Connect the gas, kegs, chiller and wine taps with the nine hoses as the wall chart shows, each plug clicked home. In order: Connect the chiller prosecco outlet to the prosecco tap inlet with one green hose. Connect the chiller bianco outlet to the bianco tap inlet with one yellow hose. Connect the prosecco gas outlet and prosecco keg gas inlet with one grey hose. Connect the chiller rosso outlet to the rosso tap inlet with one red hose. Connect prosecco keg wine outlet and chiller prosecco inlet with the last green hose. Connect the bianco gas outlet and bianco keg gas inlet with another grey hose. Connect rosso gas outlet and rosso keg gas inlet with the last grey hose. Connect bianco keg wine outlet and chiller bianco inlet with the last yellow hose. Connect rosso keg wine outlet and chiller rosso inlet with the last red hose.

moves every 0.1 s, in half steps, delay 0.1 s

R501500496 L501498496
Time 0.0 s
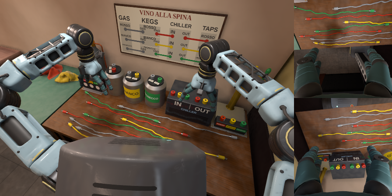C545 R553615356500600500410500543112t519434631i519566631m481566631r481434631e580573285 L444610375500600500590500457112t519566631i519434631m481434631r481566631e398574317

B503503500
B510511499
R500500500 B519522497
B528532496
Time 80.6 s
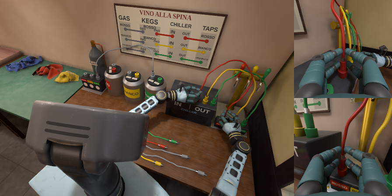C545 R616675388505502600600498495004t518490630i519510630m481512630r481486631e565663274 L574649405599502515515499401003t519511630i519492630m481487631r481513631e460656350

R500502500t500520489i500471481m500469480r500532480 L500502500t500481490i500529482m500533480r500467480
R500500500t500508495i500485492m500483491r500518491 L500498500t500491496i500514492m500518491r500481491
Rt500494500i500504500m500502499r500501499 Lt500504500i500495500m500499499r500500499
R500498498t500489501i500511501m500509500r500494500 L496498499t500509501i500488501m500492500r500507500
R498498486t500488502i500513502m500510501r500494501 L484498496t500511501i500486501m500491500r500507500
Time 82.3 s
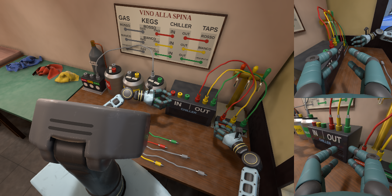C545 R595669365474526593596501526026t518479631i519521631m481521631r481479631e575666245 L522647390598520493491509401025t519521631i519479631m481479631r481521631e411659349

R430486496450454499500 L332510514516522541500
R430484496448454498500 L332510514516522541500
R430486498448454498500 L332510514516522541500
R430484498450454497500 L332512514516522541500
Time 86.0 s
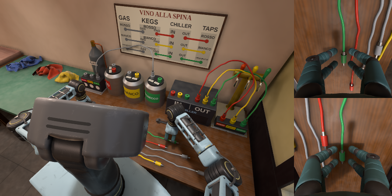C545 R534693361500600499532501595026t518479631i519521631m481521631r481479631e567645292 L402693407499600500463500407025t519521631i519479631m481479631r481521631e376631336

R501536492502490500500 L506534501502486498500
R501536494 L504534499
R501530496 L503528496
L501516496
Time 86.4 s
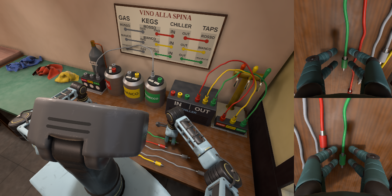C545 R534699361500600500527500596026t518479631i519521631m481521631r481479631e567647291 L403699408500600500470500405025t519521631i519479631m481479631r481521631e377633337

R500508498
L500500498
hold
hold
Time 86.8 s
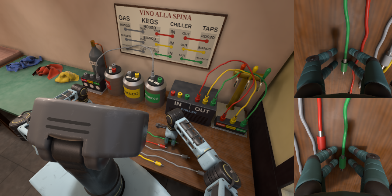C545 R534701361500600500527500596025t518479631i519521631m481521631r481479631e567647291 L403701408500600501470501405025t519521631i519479631m481479631r481521631e377633337

hold
R500500498500504500500t500507500i500494500m500494500r500506500 L501498496498504500500t500493500i500507500m500506500r500493500
R500500498498508500500t500510500r500510500 L501498496498508500500t500498499i500503499m500503499r500496499
R500500498498508500500t500505500r500507500 Lt500490497i500515495m500515495r500484495
Rt500505500i500494500m500494500r500505500 L501498496500506500500t500482492i500527486m500528487r500472486
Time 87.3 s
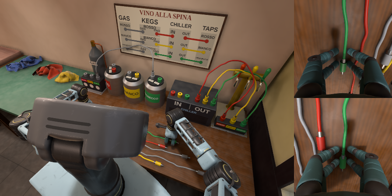C545 R534701361500600500530500595014t518487631i519517631m481517631r481486631e566647291 L403701408500600500467500406016t519516630i519485630m481484630r481515630e377632337

Ri500494500m500499500r500499500 Lt500477489i500534480m500534481r500466480
Rt500503499i500496498m500495498r500505498 Li500527484m500532481
R501496496t500509496i500486493m500483493r500517493 L501494496t500482491m500532481r500468480
R501488496t500515493i500478488m500474488r500526488 L500486498
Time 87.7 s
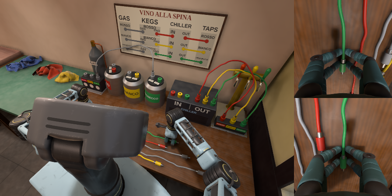C545 R534701361500600500531500595005t518490630i519512630m481515631r481486631e566647291 L403701408500600500466500406003t519511628i519492628m481487629r481513630e377632337

R500470498t500516492i500476487m500472486r500528486 L500468498i500526483
R500450498i500476487r500528485 L500450498i500527483r500467480
R500438498r500527486 L501436496t500481490
R501436496t500515493 L501436496
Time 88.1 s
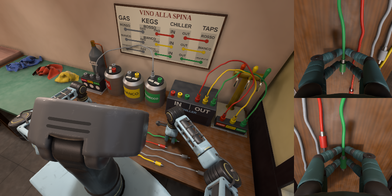C545 R534694361500600500531500595004t518491630i519511630m481514631r481488631e567646292 L403694408500600500466500406003t519511628i519492628m481487629r481513630e376632336

R501454496t500514493i500477488r500526486 L501452496
Rm500474486
R500492498m500474487
Ri500478488
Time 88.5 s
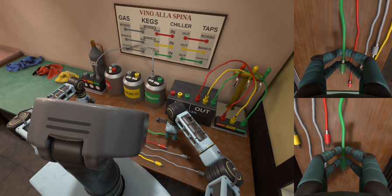C545 R534689361500600500531500595004t518491630i519511630m481514631r481488631e568644293 L403688408500600500466500406003t519511628i519492628m481487629r481513630e376631336

hold
Rr500525487
hold
R503496496504502501500t500520489i500470481m500466479r500533479 L502494498500498498500
R505492497510506501500t500521488i500468479m500464477r500535477 L508488499503496496500
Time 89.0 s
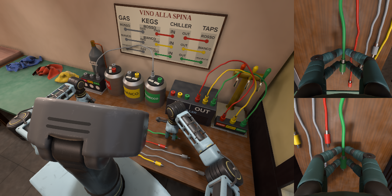C545 R534688361500600500531500595004t518491630i519511630m481514631r481488631e568644293 L403688408500600500466500406003t519511628i519492628m481487629r481513630e376631336

R508484497524512502500r500536477e530506474 L518478503504494488500
R515476496538518504500 L527466506507490481500e501506496
R519466493552524504500 L539452510510486471500e501510494
R523458493562530505500 L549444513511484463500
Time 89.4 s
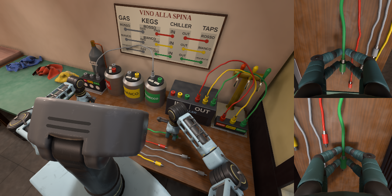C545 R536686361500599514538487591004t518491630i519511630m481514631r481488631e575646286 L407684409508600502470504405003t519511628i519492628m481487629r481513630e376633335

R525454494570534506500 L554438516512482459500
R525452494572534506500 L554434518512482459500
R525452494574536507500 L556434518514480460500
R525454496574536507500 L556434516514480458500
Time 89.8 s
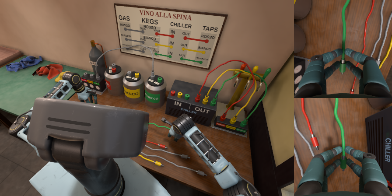C545 R540678361503586551555455571004t518491630i519511630m481514631r481488631e582651271 L416674412529595511482516403003t519511628i519492628m481487629r481513630e377636334

R525454496576536507500 L558434517514480458500
R525454496576536505500 L556436516512482457500
R525452498574534507500 L560434517512480457500
R524452502569534510500 L566434516512478457500
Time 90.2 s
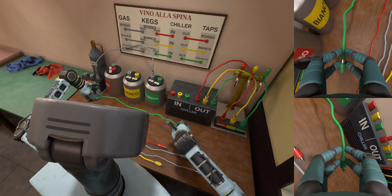C545 R544670362515557581568435533004t518491630i519511630m481514631r481488631e582657258 L426663416549584522499526404003t519511628i519492628m481487629r481513630e379641334

R525448508560530519500e477532464 L581432514513474455500
R528446514551528528500e478526483 L597430512511470453500
R531440523541524538500e482518497 L616428511510466449500
R532436527532520547500e484512510 L630426509506462446500
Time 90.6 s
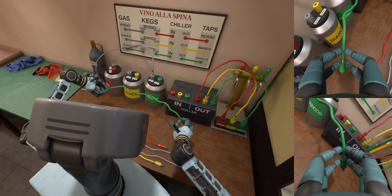C545 R549660364525531592579439499004t518491630i519511630m481514631r481488631e579661253 L440652419564568536521530407003t519511628i519492628m481487629r481513630e383647333

R532432531527516550500e485508518 L639424506506460446500
R532432531524514554500e486506524 L643422505506458446500
R529432535523512552500 L645424503506458446500
R525434536523512550500 L647426501506460446500
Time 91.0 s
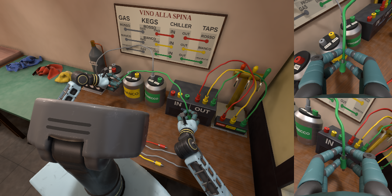C545 R554649370526524594593466483004t518491630i519511630m481514631r481488631e577663257 L463639422570547554551522416003t519511628i519492628m481487629r481513630e388651337

R514438540524512542500 L650434494508466449500
R504442545523514536500 L653442488509472451500
R494450554523512526500 L652452486510476457500
R489460563520508517500 L647462489509482465500
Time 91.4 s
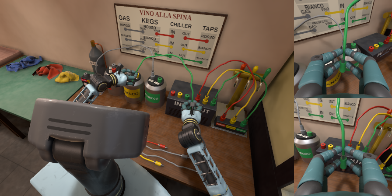C545 R556639377528518594596492473004t518491630i519511630m481514631r481488631e570664266 L488629422568525569570506429003t519511628i519492628m481487629r481513630e405659344

R497474576517498511500e478488555 L631476505508486473500
R509486588513488506500e499474550 L609488528507490481500
R520502596512480502500e512466544 L586502549508492489500
R528514599510476499500e514462540 L567512564509494493500
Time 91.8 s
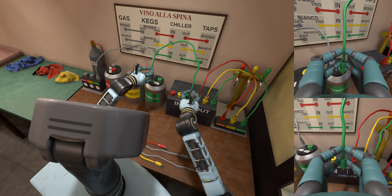C545 R556635391526511596597501474004t518491630i519511630m481514631r481488631e568661275 L509624425564512576576497435003t519511628i519492628m481487629r481513630e426664348

R527520591511480496500e507468537 L551520566511496496500
R523522576511486496500 L542524561511498496500
R514520557511492496500 L532524545510500497500
R507516537509496495500 L522518529508500497500
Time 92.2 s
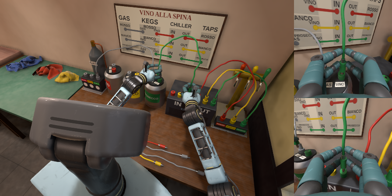C545 R560638407516505599599501484004t518491630i519511630m481514631r481488631e567657281 L518627436563505577578498437003t519511628i519492628m481487629r481513630e434663350

R503510521 L514512516
L505506507
hold
hold
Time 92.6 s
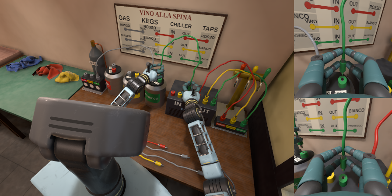C545 R561639411515502599599500485004t518491630i519511630m481514631r481488631e565657283 L520629439563502577577499437003t519511628i519492628m481487629r481513630e435663350

hold
hold
hold
hold
